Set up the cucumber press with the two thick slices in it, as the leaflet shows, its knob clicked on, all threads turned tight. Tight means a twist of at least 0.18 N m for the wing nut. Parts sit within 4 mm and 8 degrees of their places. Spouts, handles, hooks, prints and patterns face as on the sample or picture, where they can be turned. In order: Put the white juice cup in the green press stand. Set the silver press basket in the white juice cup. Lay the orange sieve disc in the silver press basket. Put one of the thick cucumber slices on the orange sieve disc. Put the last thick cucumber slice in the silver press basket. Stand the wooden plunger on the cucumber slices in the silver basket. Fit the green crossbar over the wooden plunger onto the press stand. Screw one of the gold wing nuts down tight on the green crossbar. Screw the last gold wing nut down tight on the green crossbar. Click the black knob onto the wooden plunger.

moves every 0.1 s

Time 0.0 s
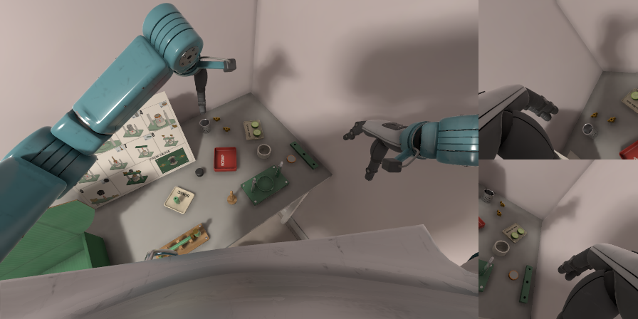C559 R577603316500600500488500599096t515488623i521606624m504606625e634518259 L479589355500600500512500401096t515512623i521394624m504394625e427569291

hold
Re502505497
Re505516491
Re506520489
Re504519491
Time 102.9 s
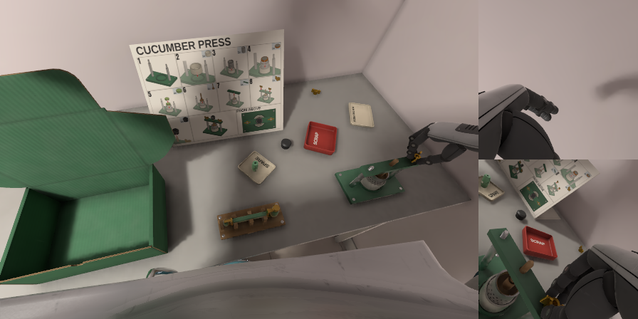C559 R614605316498600504446496584007t514533624i521555625m504556625e630566225 L472488359505590543489543411096t515512623i521394624m504394625e424509293

R500499502t500499500i500502500m500501500
R499499502499500499500t500499500i500502500m500502500
R495499501498500500500t500499500i500502500m500503500
R489499500498500500500t500496499i500506500m500507500
R484499504499499499500t501491499i500512500m500512500
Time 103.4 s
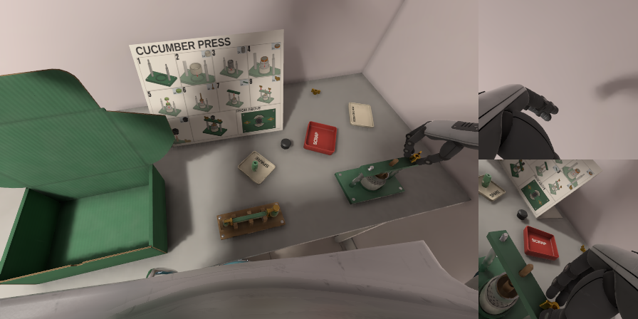C559 R612605317500600501446499584017t514528624i521559625m504560625e630565227 L472488359505590543489543411096t515512623i521394624m504394625e424509293

R482499509499499499500t501491499i500511500
R487499515t502493500
R493499520
R504500520500499500500t502502500
R513500516t500506500
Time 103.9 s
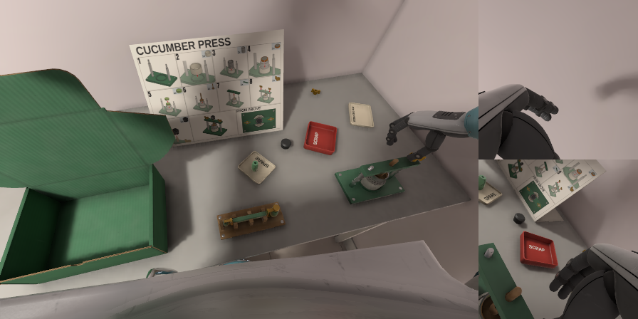C559 R607604324500600500445500583040t520514624i521569625m504570625e633561236 L472488359505590543489544411096t515512623i521394624m504394625e424509293

R520500508500499500500t496507500
R523501500t491505500
R519502489500498500500t491501500
R512502481t492498500
R502501479
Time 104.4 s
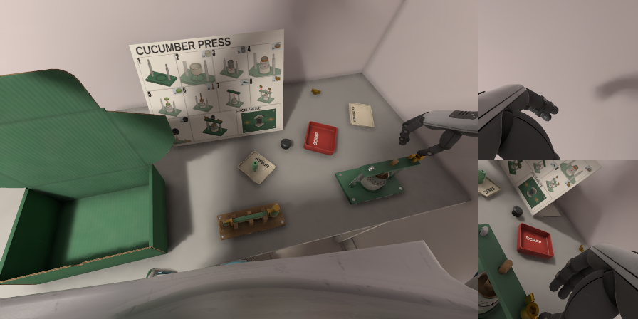C559 R615604322500600500443500582030t513525624i521569625m504570625e632562233 L472488359505590543489543411096t515512623i521394624m504394625e424509293

R492501481500499500500t498496500
R484501488500499500500
R480500495500499500500t503497501
R481500505t504498501
R485500513500499500500t506500501
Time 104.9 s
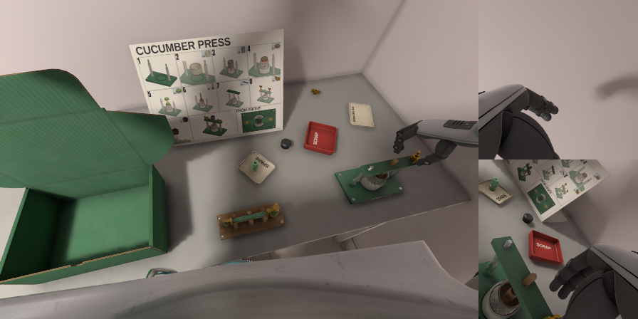C559 R609605317500600500442500581036t510519624i521569625m504570625e631564230 L472488359505590543489543411096t515512623i521394624m504394625e424509293

R493500519t506502500
R502500521500499500500t505505500e507486520
R512500517e505488515
R519500511501499500500t498506499e502494508
R521500500t496504499
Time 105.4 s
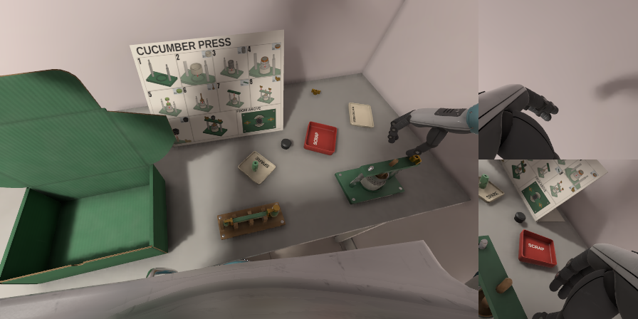C559 R610605326500600500441500580033t521522624i521569625m504570625e634560238 L472488359505590543489544411096t515512623i521394624m504394625e424509293

R520501491t494502499
R513502483500499500500t494498500
R504502479t495496501
R494501480500499500500t498494501
R485500485500498500500t500494501
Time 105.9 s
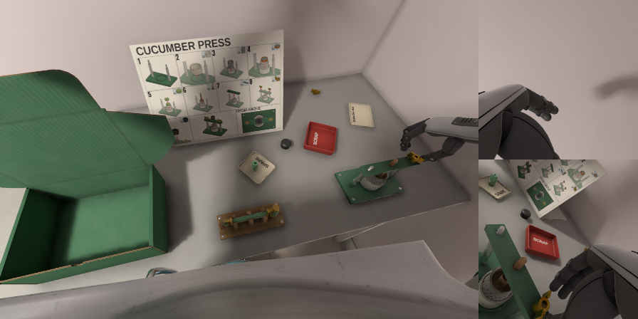C559 R614605319500600501440500580031t512524624i521569625m504570625e631564230 L472488359505590543489543411096t515512623i521394624m504394625e424509293

R480500494
R480500504t503497501
R484500513t504499500
R491500519500499500500t505502500
R501500520
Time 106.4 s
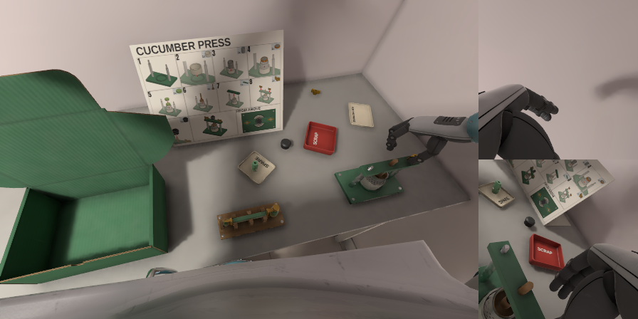C559 R606605321500600500438500578040t515515625i521569625m504570625e632563234 L472488359505590543489543411096t515512623i521394624m504394625e424509293

R511500518500499500500t502507499
R518500511t498507499
R522500504501499500500t493506499
R520501493t493502500
R515501484500499500500t493499500
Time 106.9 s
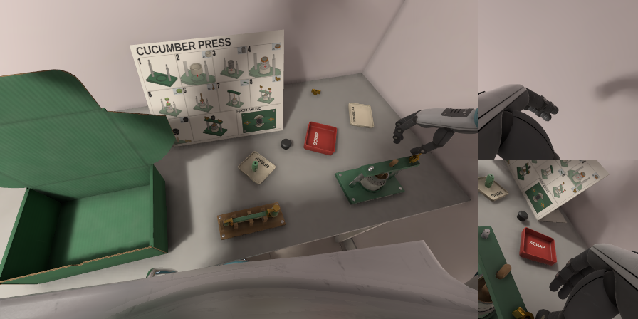C559 R613605325500600500437500578028t517526623i521569625m504570625e633561237 L472488359505590543489543411096t515512623i521394624m504394625e424509293

R505501479500499500500t495496501
R496501479t497494501
R487501485500499500500t500494501e498503486
R481501493t502495501e500499494
R480500502500499500500t503496501
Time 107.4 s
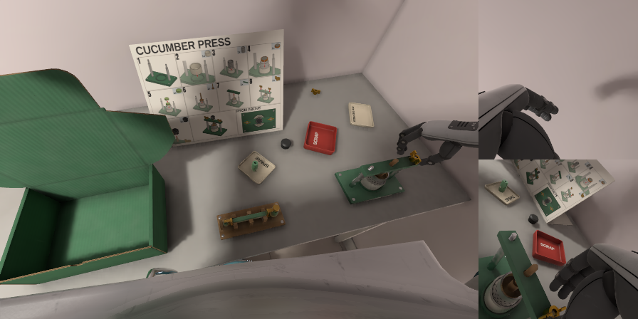C559 R610605317500600500436500577034t510520624i521569625m504570625e631564230 L472488359505590543489543411096t515512623i521394624m504394625e424509293

R482500511500499500500t505499500
R490500518500499500500t505501500
R499500521500499500500t505504499
R509500518t502506499
R517500513500499500500t498507499
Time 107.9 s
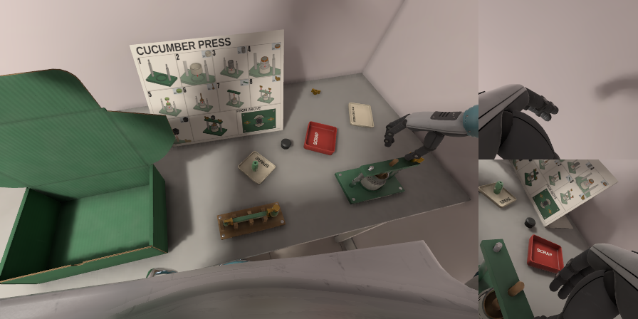C559 R607605324500600500435500576037t521518624i521569625m504570625e634560238 L472488359505590543489543411096t515512623i521394624m504394625e424509293

R521500504t495505500
R521500495501499500500t493502500
R516501486t494499500
R508501480500499500500t495496500
R497501479t497495501
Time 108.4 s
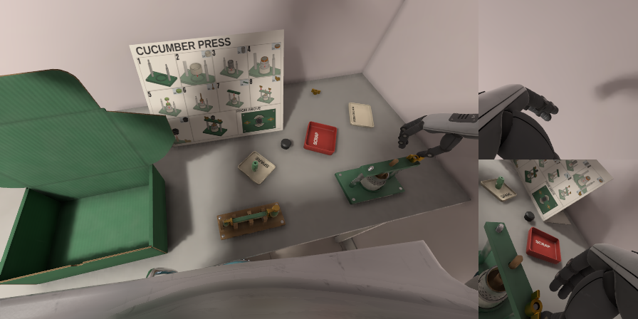C559 R615605322500600500434500575028t514527623i521569625m504570625e632562234 L472488359505590543489543411096t515512623i521394624m504394625e424509293

R488501483500499500500t499494501
R486501491500499500500t502495501
R487501498
R492500501t505498500
R496500501t507501500
